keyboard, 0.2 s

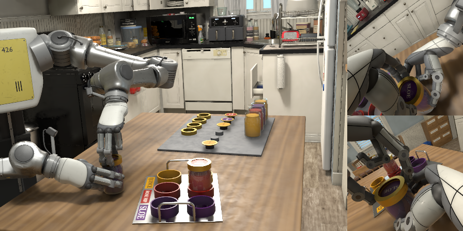R -196 441 1064, 67 47 57, 65 0 -76, 52, tips 13 17 134, 26 85 135, 7 85 135, -11 44 63. L -194 384 1066, 1 100 1, 8 -1 100, 55, tips 13 -15 134, 26 -86 136, 7 -86 136, -11 -43 68. Base. Camera 484, -1 25 97, 100 6 0

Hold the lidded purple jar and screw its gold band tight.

R> x15 ring 0 0 -2 L> f1 e23 x17 thumb 2 -22 -7 index -1 12 -3 middle 0 11 -4 ring 0 0 -5
